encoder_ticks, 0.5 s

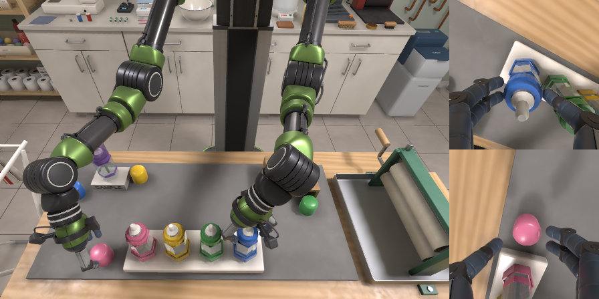R joints 19 46 49 27 -65 135, 757 -402 87, 0 0 -100, -93 -36 0, 59, tips 0 -38 145, 12 38 146, -12 38 146. L joints -16 49 52 31 -77 127, 737 -18 142, -1 1 -100, 37 -93 -1, 52, tips 0 34 145, 12 -36 147, -12 -35 146. Torso joints 671. Base. Camera 988 -83 734, -66 1 -75, 0 100 2
2261,2570,2610,2357,1310,3584,59,0,-38,145,12,38,146,-12,38,146,1871,2609,2643,2402,1169,3492,52,0,34,145,12,-36,147,-12,-35,146,671,0,0,2048

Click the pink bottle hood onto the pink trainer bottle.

2261,2571,2608,2357,1311,3584,59,0,-39,145,12,38,146,-12,38,146,1839,2552,2749,2174,1281,3907,44,0,30,146,12,-30,147,-12,-30,146,671,0,0,2048
